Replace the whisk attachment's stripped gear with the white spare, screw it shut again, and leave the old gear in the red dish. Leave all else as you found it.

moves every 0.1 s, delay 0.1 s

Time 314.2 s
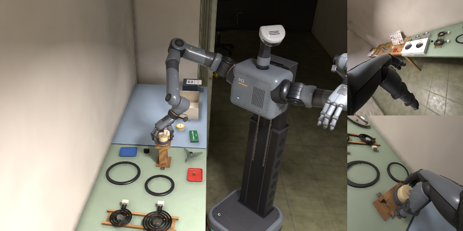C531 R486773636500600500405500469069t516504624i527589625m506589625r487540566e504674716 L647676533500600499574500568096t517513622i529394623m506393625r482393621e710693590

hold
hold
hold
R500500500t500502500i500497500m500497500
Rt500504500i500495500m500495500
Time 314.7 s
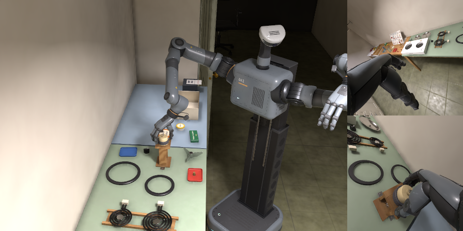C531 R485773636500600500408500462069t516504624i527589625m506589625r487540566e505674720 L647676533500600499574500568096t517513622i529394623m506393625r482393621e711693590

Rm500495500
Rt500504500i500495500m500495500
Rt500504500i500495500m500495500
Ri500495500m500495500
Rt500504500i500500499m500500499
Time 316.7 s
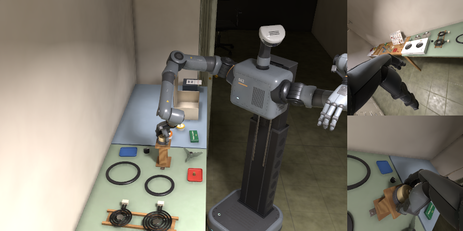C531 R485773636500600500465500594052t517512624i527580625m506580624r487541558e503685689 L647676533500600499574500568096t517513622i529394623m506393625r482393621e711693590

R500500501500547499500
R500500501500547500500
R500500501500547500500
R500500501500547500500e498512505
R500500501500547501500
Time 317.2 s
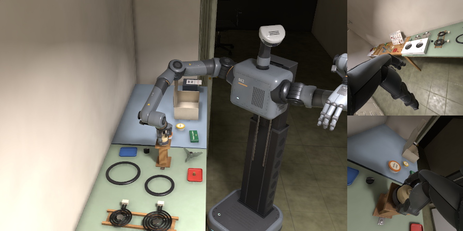C531 R485773636501600500544499590052t516512624i527580625m506580624r487542557e502694687 L647676533500600499574500568096t517513622i529394623m506393625r482393621e711693590

R500500501499547501500
R500500501499545500500
R500499501500535500500
R500499501500524500500
R500499501499518500500
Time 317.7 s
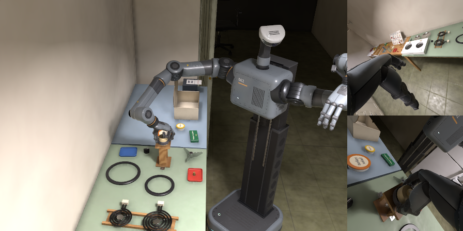C531 R485773636500600501595499533052t515512624i527580625m506580624r487542557e500699695 L647676533500600499574500568096t517513622i529394623m506393625r482393621e711693590

R500499501499517501500
R500499501500518501500
R500499501500518500500
R500499501499517500500t506527495i499487498r500501499
R500499501499518500500
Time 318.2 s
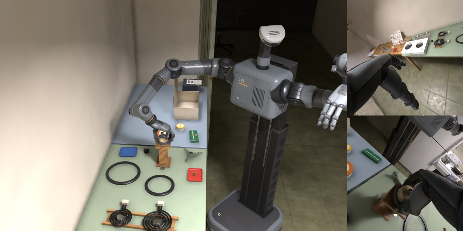C531 R485773636500600500600500500052t514512623i527580625m506580625r487542557e499699703 L647676533500600499574500568096t517513622i529394623m506393625r482393621e711693590

R500499500500519500500
R500499500500518500500
R499499501500513500500t508527495
R499499501500509501500
R499499500500507501500
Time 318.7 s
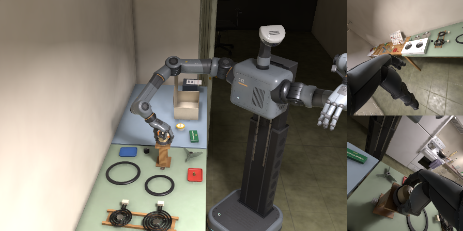C531 R485773637500600500596500471052t512512623i527580625m506581625r486543556e499698711 L647676533500600499574500568096t517513622i529394623m506393625r482393621e711693590

R500500500500500500500t511527495
hold
hold
hold
Rt511527495
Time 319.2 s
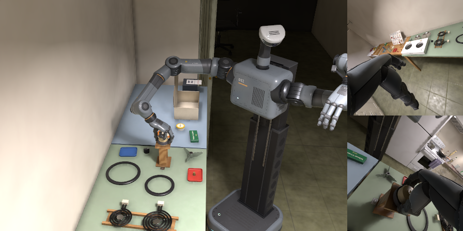C531 R485773636501600500596500472052t513512623i527579624m506581625r486543556e499698711 L647676533500600499574500568096t517513622i529394623m506393625r482393621e711693590

Rt510525497i499488499m499487497
Rt505511500i499495500m500494499
Rt499500500i500501500m500501500
Rt500499500
Rt500499500i500502500m500502500
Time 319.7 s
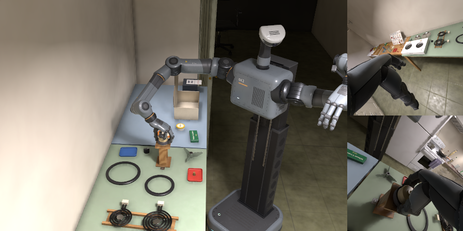C531 R485773637500600500596500472054t513510623i527581625m506582625r486543556e499698711 L647676533500600499574500568096t517513622i529394623m506393625r482393621e711693590

Rt501498500i500502500m500502500
Rt501497500i500504500m500504500
Rt502492500i501510500m500509500r500498504
Rt502488500i501514500m500513500r500499505
Rt502486500i501514500m500514500r500499505
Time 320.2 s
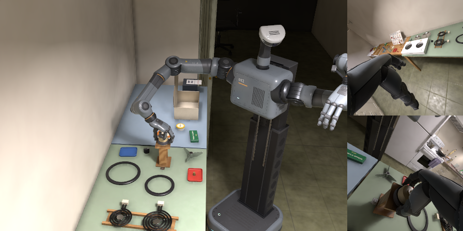C531 R485773637500600500596500471067t514505624i527588625m506589625r487542558e499698711 L647676533500600499574500568096t517513622i529394623m506393625r482393621e711693590

Rt502490500m500509500r500499506
Rr500499505
Rt501499500r500499504
R500494500
R500485500r500500501
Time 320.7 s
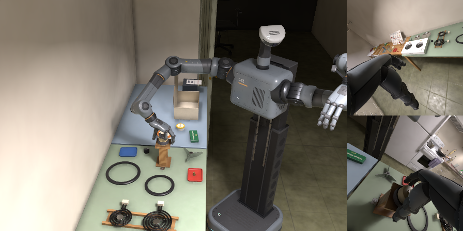C531 R485773637500600501596500471091t516493624i528600625m506600625r487540566e499698712 L647676533500600499574500568096t517513622i529394623m506393625r482393621e711693590

R500479500
R501476500
R504474501
R507472502
R513469504
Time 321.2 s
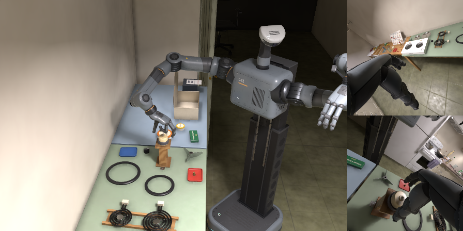C531 R486761637500600500596500471090t517493624i528600625m506600625r487540566e500694714 L647676533500600499574500568096t517513622i529394623m506393625r482393621e711693590

R518467506
R519470506
R517475505
R513483504
R509490503
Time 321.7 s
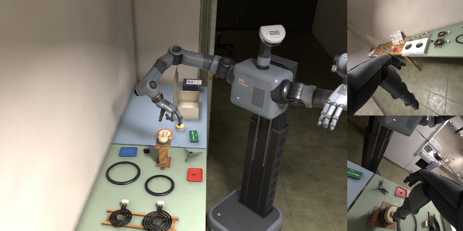C531 R495745640500600500596500471090t517493624i528600625m506600625r487540566e502687722 L647676533500600499574500568096t517513622i529394623m506393625r482393621e711693590

R505495501
hold
hold
hold
hold
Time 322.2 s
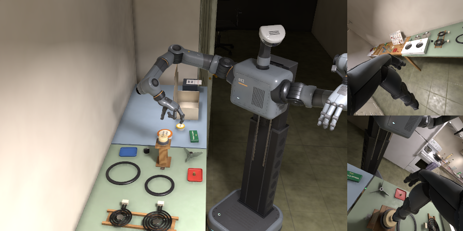C531 R497743640500600500596500471090t517493624i528600625m506600625r487540566e502685723 L647676533500600499574500568096t517513622i529394623m506393625r482393621e711693590

hold
hold
hold
hold
hold
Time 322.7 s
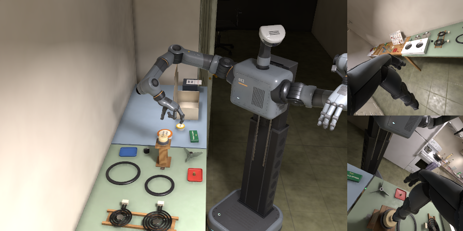C531 R497743640500600500596500471090t517493624i528600625m506600625r487540566e502685723 L647676533500600499574500568096t517513622i529394623m506393625r482393621e711693590

hold
hold
hold
hold
hold
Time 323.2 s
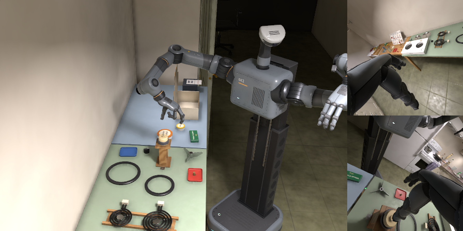C531 R497743640500600500596500471090t517493624i528600625m506600625r487540566e502685723 L647676533500600499574500568096t517513622i529394623m506393625r482393621e711693590

hold
hold
hold
hold
hold
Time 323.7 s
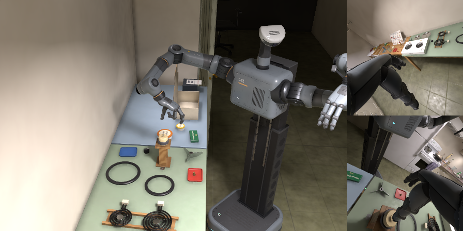C531 R497743640500600500596500471090t517493624i528600625m506600625r487540566e502685723 L647676533500600499574500568096t517513622i529394623m506393625r482393621e711693590

done
